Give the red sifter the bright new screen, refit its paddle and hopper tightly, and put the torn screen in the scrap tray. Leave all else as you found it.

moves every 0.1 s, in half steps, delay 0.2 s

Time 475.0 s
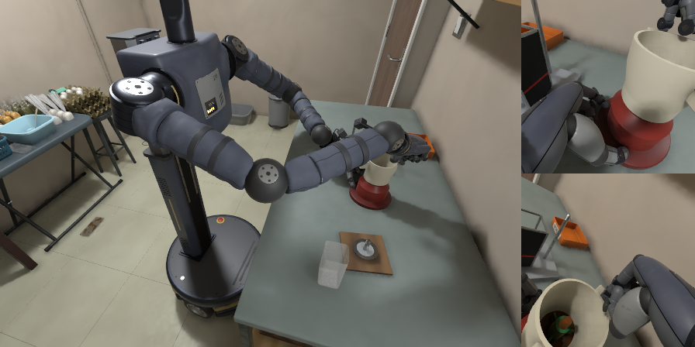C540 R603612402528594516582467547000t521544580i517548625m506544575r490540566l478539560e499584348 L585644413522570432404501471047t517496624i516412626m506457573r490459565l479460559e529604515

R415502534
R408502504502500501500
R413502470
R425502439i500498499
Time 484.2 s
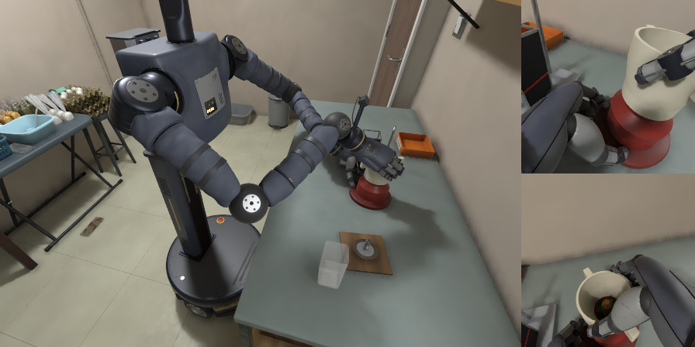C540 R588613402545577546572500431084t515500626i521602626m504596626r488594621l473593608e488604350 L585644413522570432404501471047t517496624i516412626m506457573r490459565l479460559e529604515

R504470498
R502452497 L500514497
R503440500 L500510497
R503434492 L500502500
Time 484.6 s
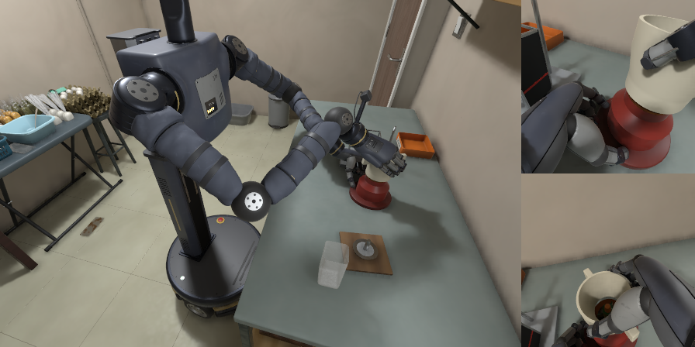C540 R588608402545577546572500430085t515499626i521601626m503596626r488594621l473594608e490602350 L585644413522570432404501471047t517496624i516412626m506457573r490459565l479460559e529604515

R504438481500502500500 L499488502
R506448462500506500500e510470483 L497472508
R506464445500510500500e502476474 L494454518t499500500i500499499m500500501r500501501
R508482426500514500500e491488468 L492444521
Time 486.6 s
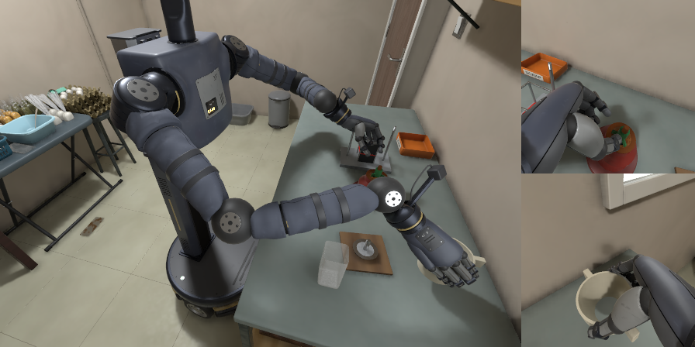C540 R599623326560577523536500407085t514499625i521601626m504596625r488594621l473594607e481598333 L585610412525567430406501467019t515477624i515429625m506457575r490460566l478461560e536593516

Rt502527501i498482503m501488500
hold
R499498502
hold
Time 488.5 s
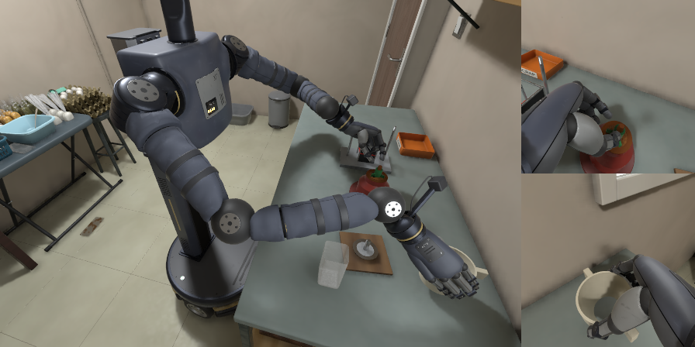C540 R599625323560577521534500406084t515499625i520600626m504596626r488594621l473594607e481599333 L586614408525567430406501467011t515471624i515434625m506457574r490460566l478461559e536596511

L503510490t500495500i500506500
L502506494t500494500i501506500
Lt500495500i501507500
Lt500497500
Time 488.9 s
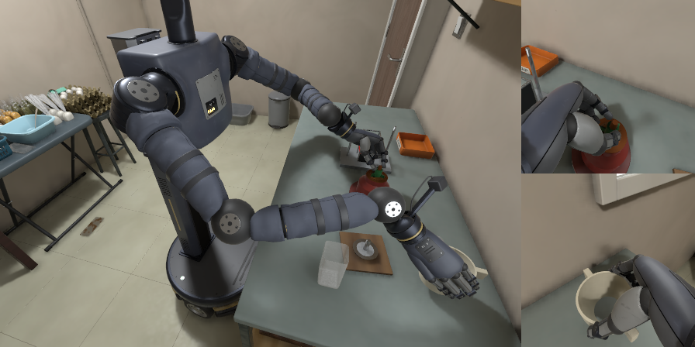C540 R599626323560577521534500406085t515499625i521600626m504596626r488594621l473594607e481599333 L588618404525567430406501467008t515470625i515437626m506457574r490460566l479461559e537597508

L500500500t500496498i500506498m500500499r500500499
Lt500494498i501507497m500500497r500500497l500500497
Lt500493498
Lt500491498i501508498m500500497r500500497
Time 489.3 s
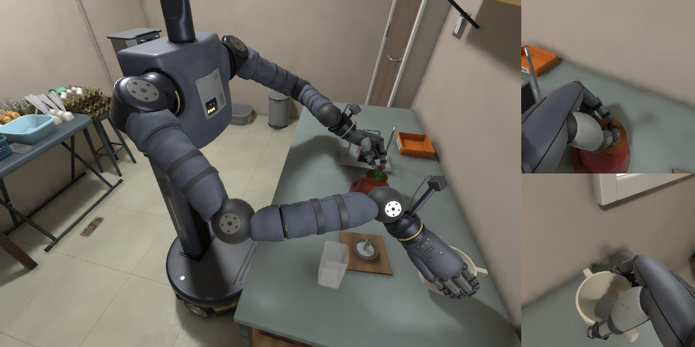C540 R599625323560577521534500406085t515499625i521600626m504596626r488594621l473594607e481599333 L588618404525567430406501467002t515467625i516442626m506457574r490460566l479461559e537597507

Lm500500497r500500497l500500498
Lm500500497r500500497l501499498
L500500500t501490497i502510496m500500497r500500497l501499498
L500496500t500492498i501508497m500500497r500500497l500499498
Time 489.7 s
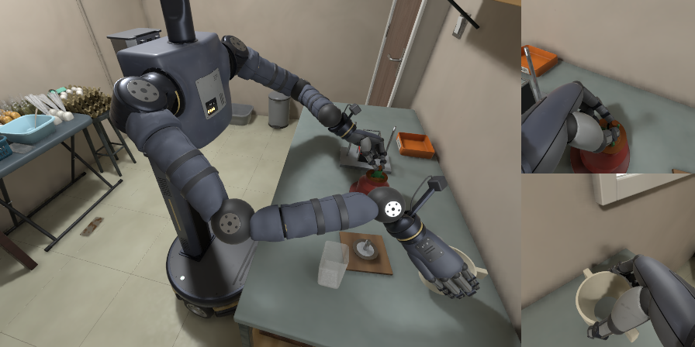C540 R599625323560577521534500406085t515499625i521600626m504596626r488594621l473594607e481599333 L588618404525567430406501467001t516465624i516443626m506457571r490460562l479461556e537597507

L498488499m500500497l500500498
L498474499m500500497r500499498l500500498
L495462496m500500497l500499498
L487454488500504500500m500499498
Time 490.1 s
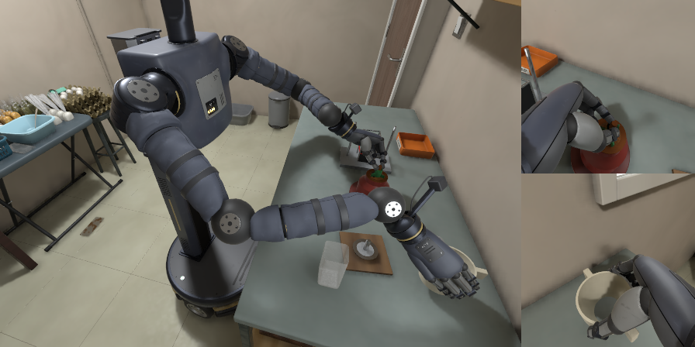C540 R599626323560577521534500406085t515499625i521600626m504596626r488594621l473594607e481599333 L588617404525567430406501467001t515466624i516443625m507456567r490460559l479459553e537597507

L474454478500508500500r499499499
L459468465500512500500e512490481
L445488454500514500500e508500473
L436510445500518500500e501514468
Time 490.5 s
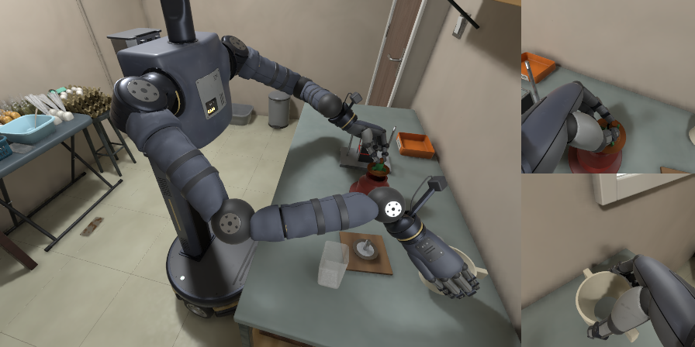C540 R599625323560577521534500406085t515499625i521600626m504596626r488594621l473594607e481599333 L585608401523567429405501470001t515466624i516443625m507455564r490459557l478458551e539594505

L433534443500518500500e494524468
L436552445500518500500e488532469
L443564450498516499500e483536472
L451574459500514500500e478540479
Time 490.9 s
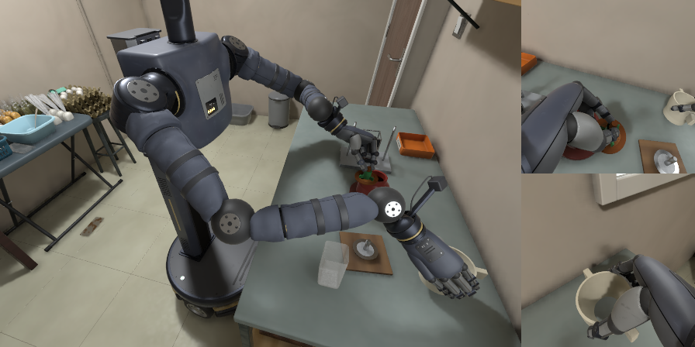C540 R599625323560577521534500406085t515499625i521600626m504596626r488594621l473594607e481599333 L571610389514567427402500481001t515466624i516443625m507455564r490458557l478458551e539597499

L461574469499510502500e478536483
L471570478499508502500t502491498r500499499e478532489
L482564487e481526496
L492552494500502500500
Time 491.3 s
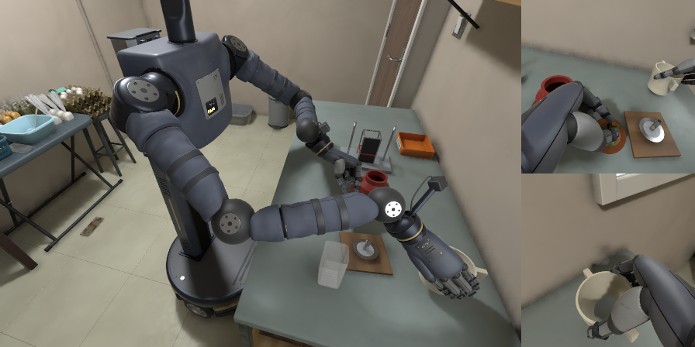C540 R599626323560577521534500406085t515499625i521600626m504596626r488594621l473594607e481599333 L560626380506567426400500492001t515466624i516443625m507455564r490458557l478458551e535605494

L497536498
L500520500
L499512502
L499504502
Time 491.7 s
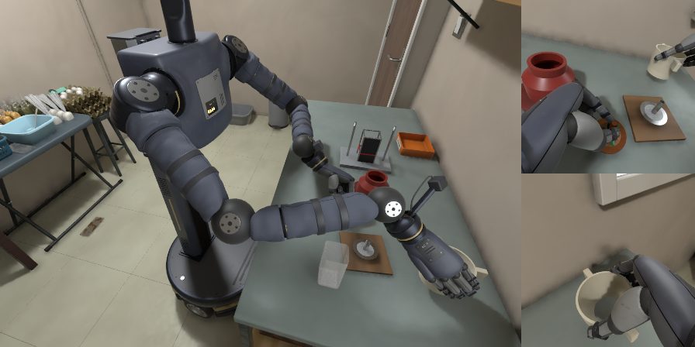C540 R599625323560577521534500406085t515499625i521600626m504596626r488594621l473594607e481599333 L557637378504567425400500494001t516465625i516443625m507455564r490458556l478458551e532609493

hold
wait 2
Lt500496499i500504499
L500500500t499500500i500500501
Lt500502500i500499500
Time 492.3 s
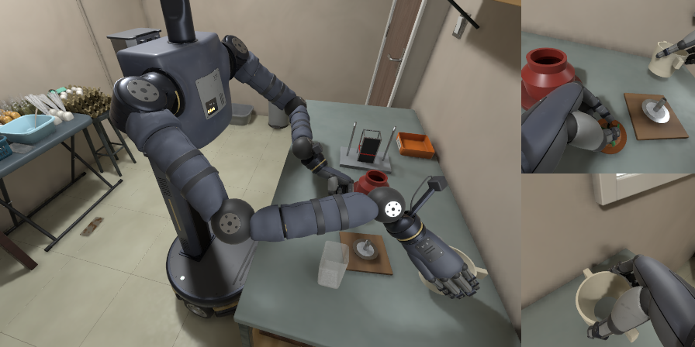C540 R599625323560577521534500406085t515499625i521600626m504596626r488594621l473594607e481599333 L557639378504566425400500494001t516465625i516443625m507455564r490458556l478458551e531610493

L500498500t500503500i500497499
L500496503t500504500i499496499
L501490508t500507500i499491500m500500502r500501502l500501501
L500480517m500502504r500501504l500501504
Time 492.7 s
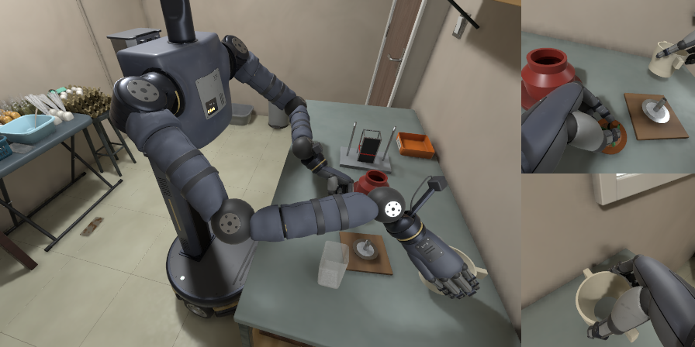C540 R599625323560577521534500406085t515499625i521600626m504596626r488594621l473594607e481599333 L557638378504567426400500494004t516468625i516442626m507455564r490458556l478458551e531610493

L499472522t500503499m500502505l500501503
L503468512t499501499m500500503r500501506l501501505e513482512
L507470498500502500500t499502500i500498500m500500502e516480499
L515476474500504500500t499505500i500495500m500500502r500501504l501501504e515486476
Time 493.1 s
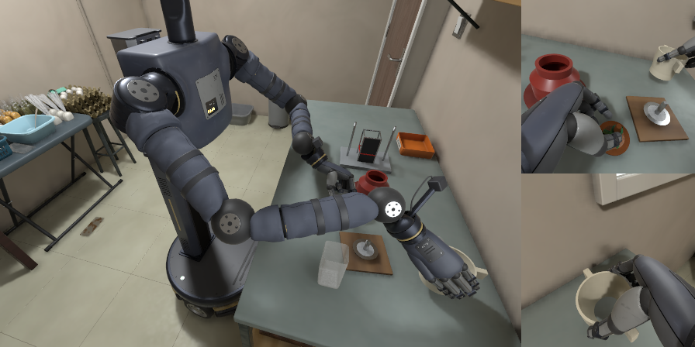C540 R599625323560577522534500406085t515499625i521600626m504596626r488594621l473594607e481599333 L557635381504567425400500494014t516474625i515433626m507457568r490459560l478460554e532609496

L521480451t500504500r500500502l500500502e515490456
L526488432497504500500m500500502r500500502e514490438
L529496422497506500500m499499504r500500501l500500501
Rt499525501i499483503m502487500 L528502426
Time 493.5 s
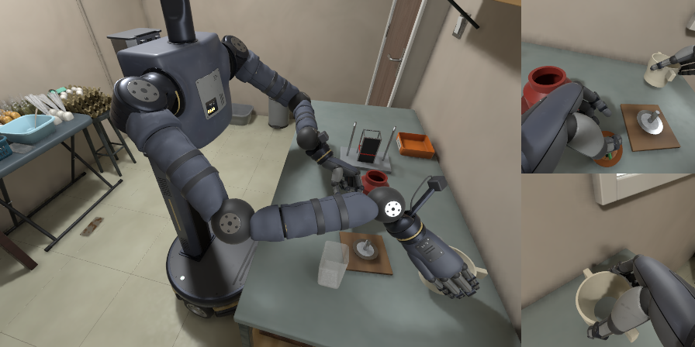C540 R599626323560577521534500406085t515499625i521600626m504596626r488594621l473594607e481599333 L560629376503566425400500496019t515478624i515429626m507457570r490460565l479461559e535605491

L522504437500504500500
L516504455m500500501
L510502473498502499500
L504500488
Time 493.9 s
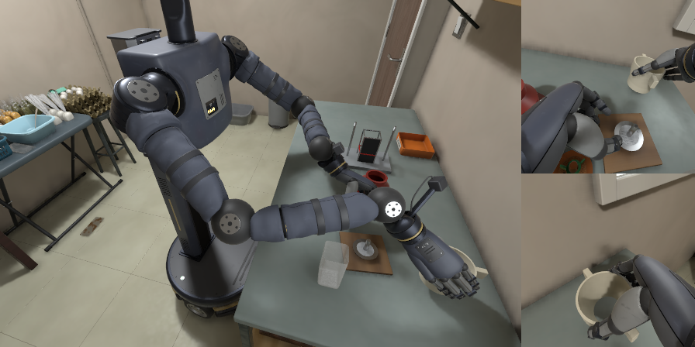C540 R599626323560577521534500406085t514498625i521600626m505595626r488594621l473594607e481599333 L566629360500566425400500500021t515478624i515427626m506456574r490460566l478461560e536603477

Rt501526502 L501500498
hold
hold
L498504496t500495500i500506500
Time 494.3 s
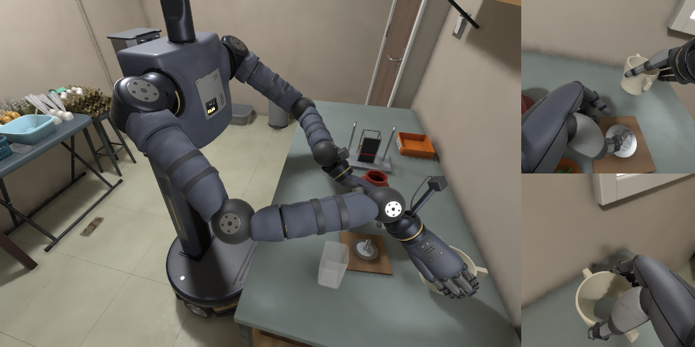C540 R599625323560577521534500406085t513498625i521600626m505595626r488594621l473594607e481599333 L568630356499565424400500501021t515478624i515427626m506457574r490460566l478461560e536603473

Rt503527502i498484503m500488500 L496510492
L492516487t500499500i500502500e496502485
L492520481t500494499i500506498m500500499r500500499l500500499
L494522478t500499500i500501500m501500500r500499500l501500500
L494524478t500497499i500505499m500500499r500500499
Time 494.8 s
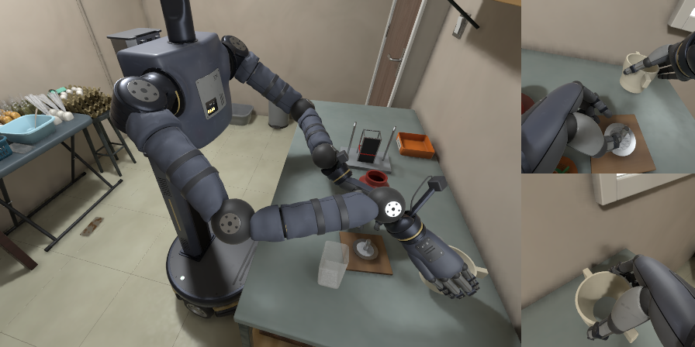C540 R599625323560577521534500406086t515497625i520600626m504595626r488594621l473594607e481599333 L567632355499565424400500501015t515474624i515432626m506457574r490460566l478461560e535604472

L496518479t500493498i501508498m500500497r500500497l500500498
L499514484t500498500i500503500m499500500r500500501l500500501
L500510490i500501501r500500501l500500501
L500506493t500500502m500500502
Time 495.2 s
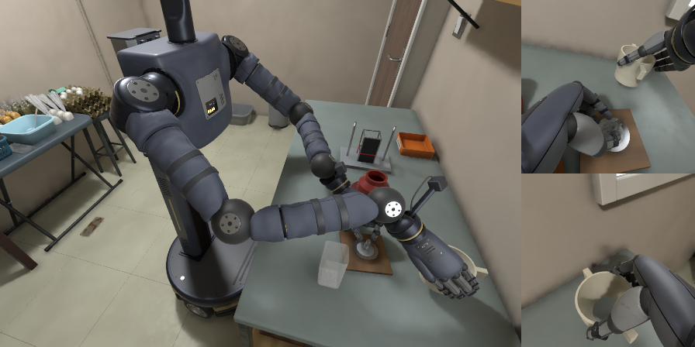C540 R599626323560577521534500406086t515497625i520600626m504595627r488594621l473594607e481599333 L566636350499565424400500501008t515470623i516438624m506457573r490460565l479461559e533606467

Lt500498501i500503501
Lt500496500i500504500
Rt500527501i500483503m500489499 Lt499495500i500505500
L499500502t500495500i501506500
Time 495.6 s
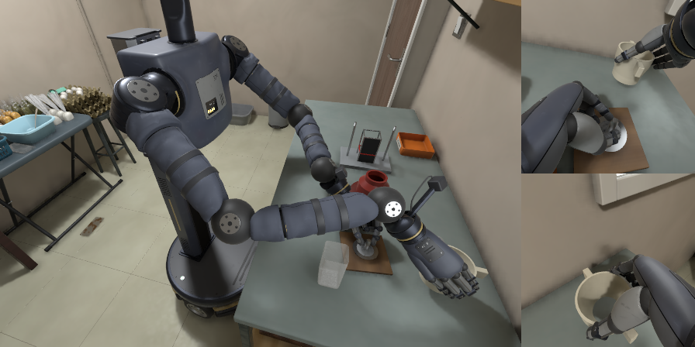C540 R599626323560577521534500406086t515497625i520600626m504595627r488594621l473594607e481599333 L566638348499565424400500501006t515468624i516439626m506457574r490460566l479461560e532606465

Lt500498499i500503499
Lt501492497i502509496m500500498r500500499l500500498
Lt502486494i503515493m500500497r500500497
Lt502483494i503516493m500500497l501500497
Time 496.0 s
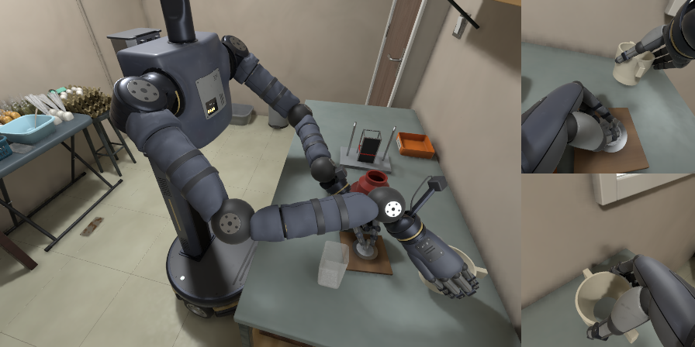C540 R599625323560577521534500406084t515498625i521599626m504595626r488594621l473594607e481599333 L566638348500565424400500501001t515466625i516442626m506457574r490460566l479461560e532606465

L500498500m500500497r500500497
L500494500i502515494m500500497r500500497l501499497
L500486500m500500497r500500497
L500474503m500500497r500500497l500500498
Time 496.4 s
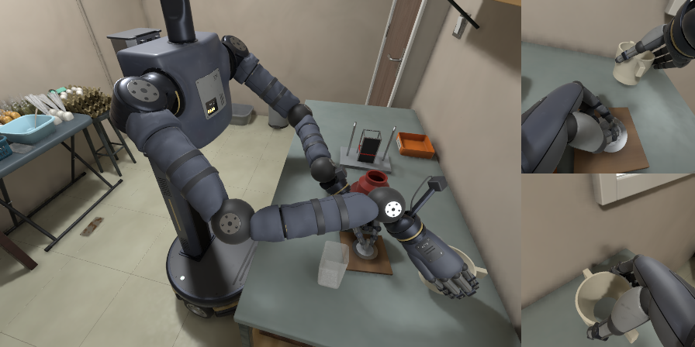C540 R599626323560577521534500406084t515498625i521599626m504595626r488594621l473594607e481599333 L566638348499565424400500501000t515465624i517444625m506457571r490460563l479461557e532606465

L502462507500498500500m500500497r500499497l500500498e515482506
L507452520500496500500e520478517
L514444538500494500500m500500497r500499498l500499498e522480531
L521446558500490500500e521484546
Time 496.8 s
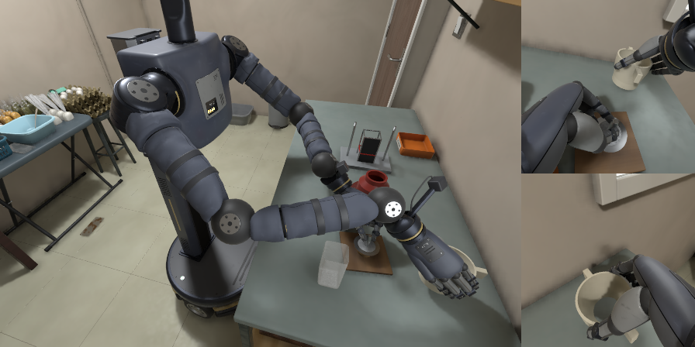C540 R599626323560577522534500406084t515498625i521599626m504595626r488594621l473594607e481599333 L566633349500565424400500500000t515465624i517444625m506456567r490460559l479460554e534604466

L527450575500486500500e520486557
L532454584500484500500m500499498r499499499l500499499e517486565
L533460589500484500500e511486568
L534464592500484500500e507486570
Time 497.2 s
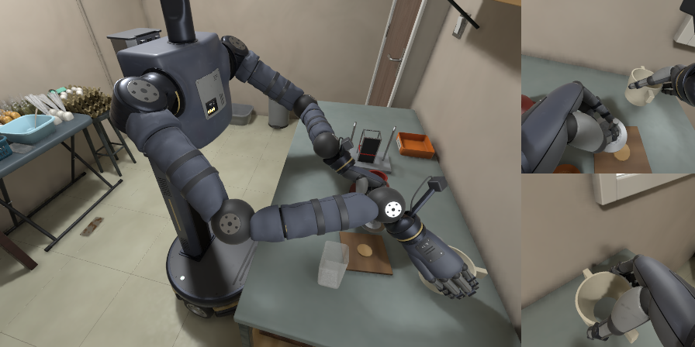C540 R599626323560577522534500406084t515498625i521599626m504595626r488594621l473594607e481599333 L571621361506565424400500492000t515465624i517444625m506456564r490459557l479459552e538600475

L534470592500484500500r500499499e505488571
L535476593500484500500e500488570
L535482593500484500500e496488569
L532494584500484500500e491490563
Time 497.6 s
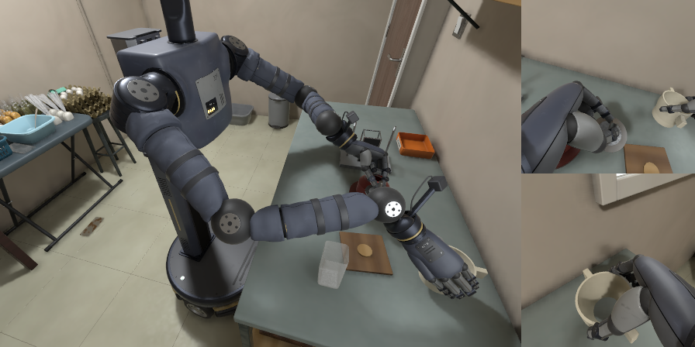C540 R599626323560577522534500406084t515498625i521599626m504595626r488594621l473594607e481599333 L579613381515565426402500480000t515465624i517444625m506455562r490458556l478458551e540597491

L526506572500486500500e489494552
L519514552500490500500
L512520531
L506518515500498500500
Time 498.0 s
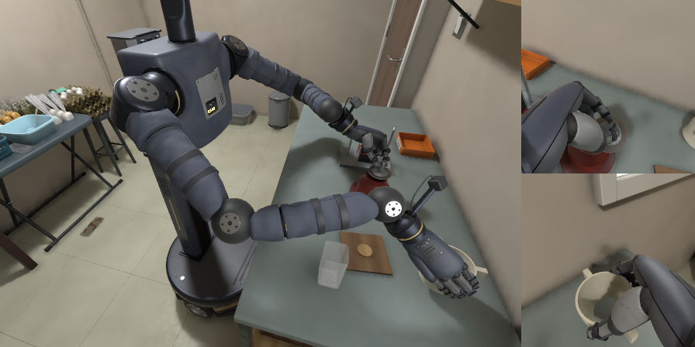C540 R599625323560577521534500406084t515498625i521599626m504595626r488594621l473594607e481599333 L586612399524565428405500469000t515465624i517444625m506455562r490457556l478458551e539595505

L501514506
L500508500
hold
hold
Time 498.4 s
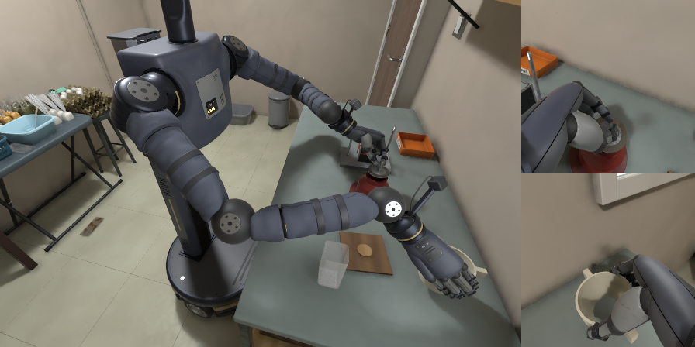C540 R599626323560577521534500406084t515498625i521599626m504595626r488594621l473594607e481599333 L588615404526565428406500466000t515465624i517444625m506455562r490457556l478458551e537596508

hold
L498498499500500503500
L500500497499500504500
L501502498
L500506500t503484494
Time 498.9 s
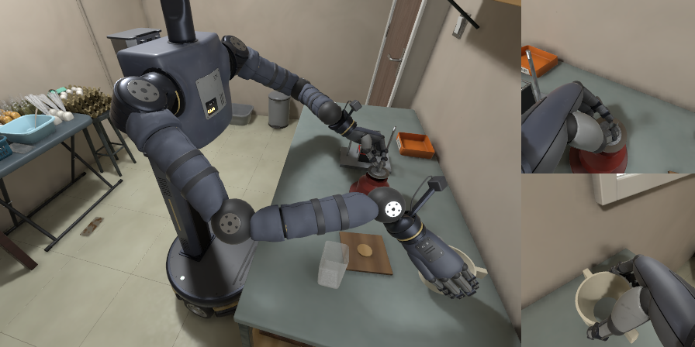C540 R599625323560577521534500406084t515498625i521599626m504595626r488594621l473594607e481599333 L588616404525565428406499466000t515465624i517444625m506455562r490457556l478458551e537596508

L499512502
L499516502
L500516500
Rt499527502i500486503 L500514500
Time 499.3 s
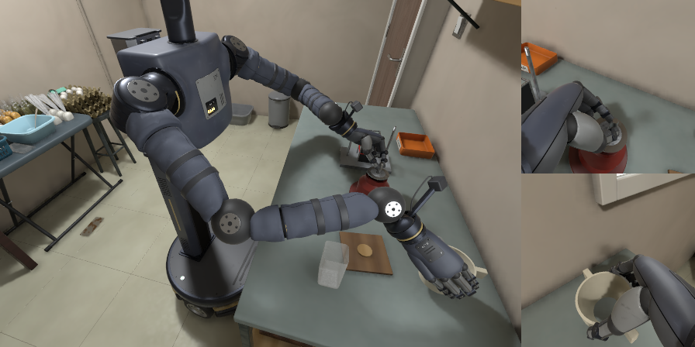C540 R599625323560577521534500406084t515498625i521599626m504595626r488594621l473594607e481599333 L588617403524565428406498466000t516465624i517444625m506455562r490457556l478458551e537597508

L500510500
L500506500
hold
hold
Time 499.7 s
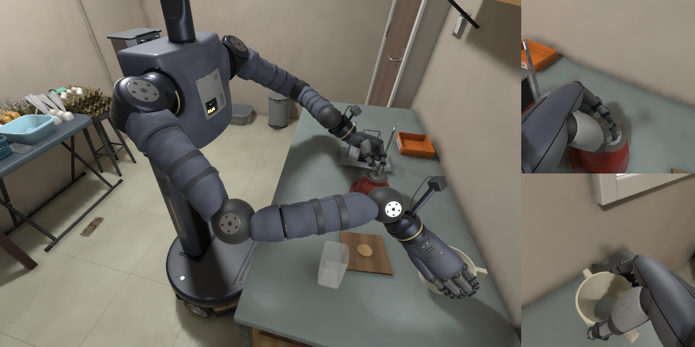C540 R599625323560577521534500406085t514497625i521600626m504595626r488594621l473594607e481599333 L588620403524565428406498466000t516465624i517444625m506455562r490457556l478458551e536598508

Rt502527502i499484503 Lt501488496i501511496
L499502502t500496499i500504499
Lt500501500i500499500
Lt500502500i500498500
L499498504t500503500i500497500
L496488509t500504500i500496500
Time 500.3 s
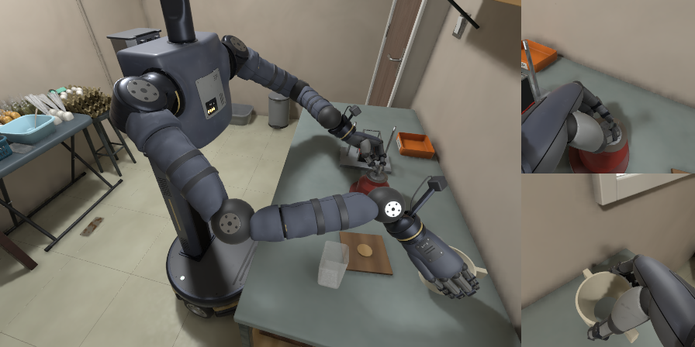C540 R599625323560577521534500406086t514497625i521600626m504595626r488594621l473594607e481599333 L588620404524565428406498466002t516466624i516443625m506455562r490457556l478458551e536599508

L492476517t499506500i499493500m500501505r500500503l501502502
L487468520i499493500m500501504r500501504l501503503e502480524
L478466513500504500500m500501507r500502507l500502506
Rt503527502i498484503 L466468499500508500500t500503500i500496500m500500504r500501504
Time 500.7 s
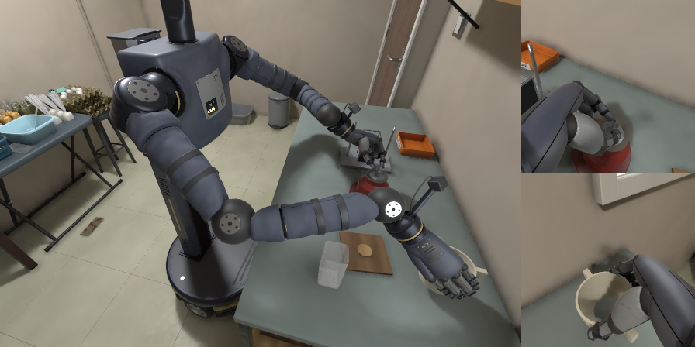C540 R599626323560577522534500406086t514497625i521600626m504595626r488594621l473594607e481599333 L587618405524565428406498466009t516470624i516438625m506456564r490457557l478459552e536598510

L453480480500512500500t500505500i500495500r500499503l500500503
L441496461501516498500m500500502r500500502l501500502
L435520449503518500500m500500502r500500502e502516474
L436538445503518500500m500500504l500500502e500522470
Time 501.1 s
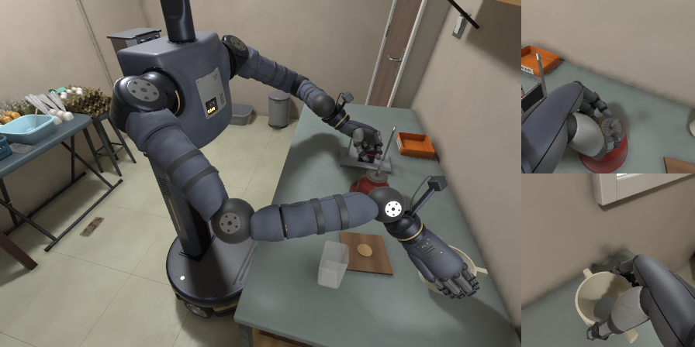C540 R599625323560577521534500406086t515497625i520600626m504595626r488594621l473594607e481599333 L580612406521565427404498471016t515475624i515431625m507456570r490459563l478461557e536595512

L439554447501518498500r500501501l500500501
Rt500527502i500484503 L443564453501516498500r500501501
L453564463500514500500r500501501
L464558471500510500500e486526485
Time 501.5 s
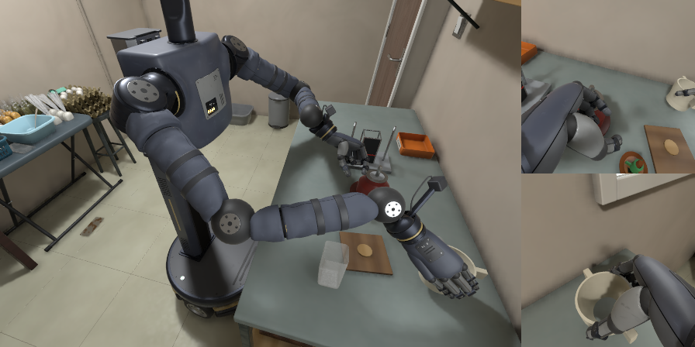C540 R599626323560577522534500406086t516497625i520600626m504595626r488594621l473594607e481599333 L566619394511566426401499485020t515478624i515428625m507457574r490459565l478461559e535600506

L476544482500508500500
L486530489
L494514495
L498504499
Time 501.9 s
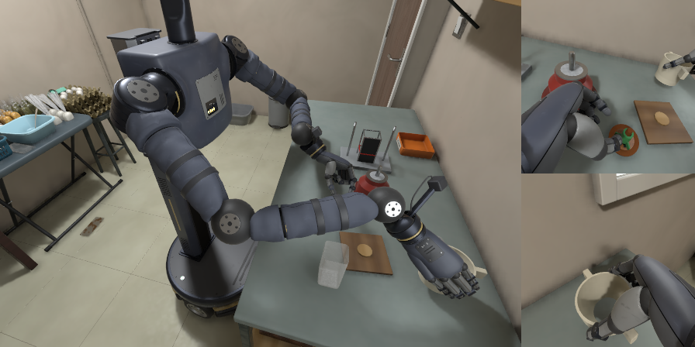C540 R599626323560577521534500406087t515496625i521601626m504594626r488594621l473594607e481599333 L557632387505566425400500493020t515478624i515428625m507457574r490460566l478461559e532607502

hold
hold
L501504496
L500508490t500496500i500505500m500500499r500500499
L499514484t500501500i499500500m499500500r500500501
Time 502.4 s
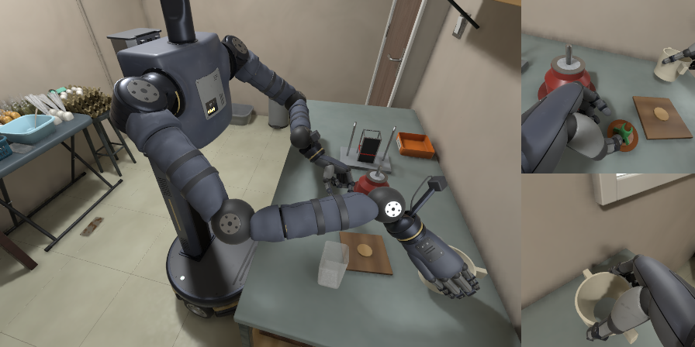C540 R599625323560577521534500406087t515496625i521601626m504594626r488594621l473594607e481599333 L556634387505566425400500494020t515478624i515428625m507457574r490460566l478461559e531608501

L500520480t500496499i500505499r500500499
Rt500527502m501490500 L500522477t500501500i500499500m500500501r500500501
L501522476
L501520478
